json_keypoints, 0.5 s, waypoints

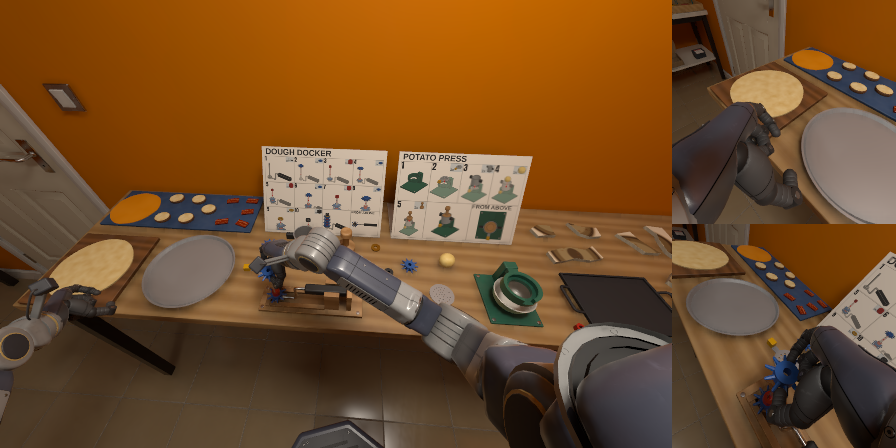R 500 75 138, -5 33 -94, 94 34 7, 22, tips 17 22 106, 16 73 108, 6 45 62, -10 42 56, -22 42 51. L 527 467 119, 45 -42 -79, -68 -74 0, 30, tips 16 -16 107, 16 -77 108, 6 -43 74, -10 -40 66, -21 -39 59. Base. Head -12 46. Camera 112 -15 694, 68 -15 -72, -21 -98 0
{"right": {"points": [505.7, 35.3, 250.9, 480.2, 68.1, 136.4, 519.9, 82.3, 139.4], "thumb": [16.6, 21.6, 106.0], "index": [16.5, 72.9, 107.8], "middle": [6.2, 44.8, 62.3], "ring": [-10.4, 42.2, 56.0], "little": [-22.0, 41.6, 51.3]}, "left": {"points": [472.2, 517.4, 213.1, 510.0, 448.9, 118.9, 543.6, 485.4, 118.8], "thumb": [16.2, -15.8, 107.3], "index": [16.1, -77.4, 107.8], "middle": [6.2, -43.4, 74.0], "ring": [-9.8, -40.3, 65.8], "little": [-21.4, -39.2, 59.2]}, "base": [0.0, 0.0, 0.000], "head": [-0.213, 0.798]}

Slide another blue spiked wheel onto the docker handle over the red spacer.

{"right": {"points": [506.2, 35.2, 215.9, 487.9, 70.6, 101.9, 513.3, 79.7, 103.9], "thumb": [16.5, 28.2, 104.5], "index": [17.5, 65.1, 105.4], "middle": [6.2, 44.8, 62.2], "ring": [-10.6, 42.5, 55.7], "little": [-21.3, 40.7, 52.2]}, "left": {"points": [472.2, 517.5, 213.1, 509.9, 449.0, 118.7, 543.8, 485.7, 118.8], "thumb": [15.5, -16.0, 107.3], "index": [16.6, -77.2, 107.8], "middle": [6.2, -43.4, 74.1], "ring": [-9.8, -40.4, 65.6], "little": [-21.0, -39.4, 59.3]}, "base": [0.0, -0.2, 0.000]}
